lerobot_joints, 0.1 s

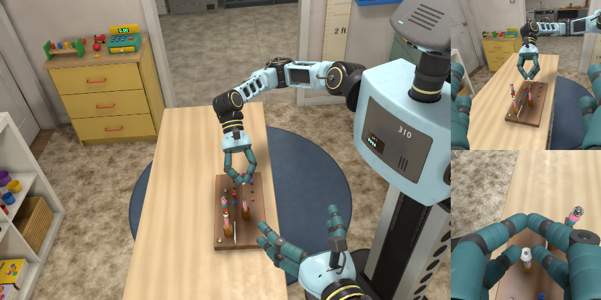R joints 23 71 -21 119 111 -64 46, 439 -178 206, 19 75 -63, 96 -26 -2, 0, tips 19 -5 131, 19 7 131, -19 13 131, -19 -12 131. L joints 51 36 -12 85 -52 93 -145, 483 155 407, -14 -99 -10, -99 15 -8, 112, tips 19 66 131, 19 -66 131, -19 -66 131, -19 66 131. Torso joints 706. Base. Camera 720 483 943, -26 -71 -66, -91 41 -9
{"right_j1.pos": 23.1, "right_j2.pos": 70.7, "right_j3.pos": -20.6, "right_j4.pos": 119.0, "right_j5.pos": 110.5, "right_j6.pos": -63.6, "right_j7.pos": 45.7, "right_grip.pos": 0, "right_thumb_x.pos": 18.6, "right_thumb_y.pos": -4.6, "right_thumb_z.pos": 131.1, "right_index_x.pos": 18.6, "right_index_y.pos": 7.2, "right_index_z.pos": 131.0, "right_middle_x.pos": -18.6, "right_middle_y.pos": 12.5, "right_middle_z.pos": 131.5, "right_ring_x.pos": -18.6, "right_ring_y.pos": -12.0, "right_ring_z.pos": 131.4, "left_j1.pos": 51.1, "left_j2.pos": 35.8, "left_j3.pos": -12.1, "left_j4.pos": 85.0, "left_j5.pos": -52.5, "left_j6.pos": 93.1, "left_j7.pos": -145.4, "left_grip.pos": 100, "left_thumb_x.pos": 18.6, "left_thumb_y.pos": 66.1, "left_thumb_z.pos": 131.0, "left_index_x.pos": 18.6, "left_index_y.pos": -66.1, "left_index_z.pos": 131.0, "left_middle_x.pos": -18.6, "left_middle_y.pos": -66.1, "left_middle_z.pos": 131.0, "left_ring_x.pos": -18.6, "left_ring_y.pos": 66.2, "left_ring_z.pos": 131.0, "t1.pos": 705.6, "forward.pos": 0.0, "left.pos": 0.0, "turn_left.pos": 0.0}

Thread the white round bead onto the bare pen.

{"right_j1.pos": 20.9, "right_j2.pos": 70.9, "right_j3.pos": -22.3, "right_j4.pos": 118.4, "right_j5.pos": 109.8, "right_j6.pos": -61.0, "right_j7.pos": 43.0, "right_grip.pos": 0, "right_thumb_x.pos": 18.6, "right_thumb_y.pos": 0.6, "right_thumb_z.pos": 128.9, "right_index_x.pos": 18.6, "right_index_y.pos": 0.1, "right_index_z.pos": 127.8, "right_middle_x.pos": -18.6, "right_middle_y.pos": 3.0, "right_middle_z.pos": 128.0, "right_ring_x.pos": -18.6, "right_ring_y.pos": -2.5, "right_ring_z.pos": 127.9, "left_j1.pos": 51.0, "left_j2.pos": 35.8, "left_j3.pos": -12.1, "left_j4.pos": 85.0, "left_j5.pos": -52.5, "left_j6.pos": 93.1, "left_j7.pos": -145.5, "left_grip.pos": 100, "left_thumb_x.pos": 18.6, "left_thumb_y.pos": 66.1, "left_thumb_z.pos": 131.0, "left_index_x.pos": 18.6, "left_index_y.pos": -66.2, "left_index_z.pos": 131.0, "left_middle_x.pos": -18.6, "left_middle_y.pos": -66.2, "left_middle_z.pos": 131.0, "left_ring_x.pos": -18.6, "left_ring_y.pos": 66.2, "left_ring_z.pos": 131.0, "t1.pos": 706.0, "forward.pos": -0.2, "left.pos": -0.1, "turn_left.pos": 0.0}
